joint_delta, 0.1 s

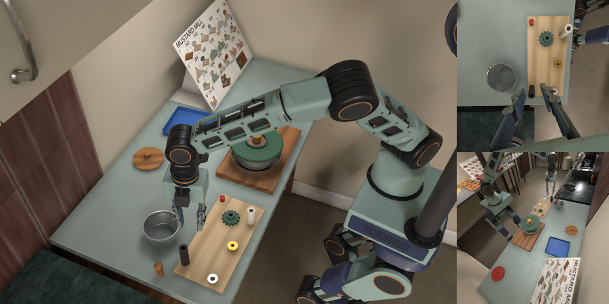R joints -64 41 -30 83 21 61 98, 434 398 159, 1 -1 -100, -93 -38 0, 39. Torso joints 374. Base. Camera 12 888 1070, 37 -59 -72, -85 -53 0

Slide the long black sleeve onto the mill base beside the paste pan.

R497537514455511499443500 B500500500
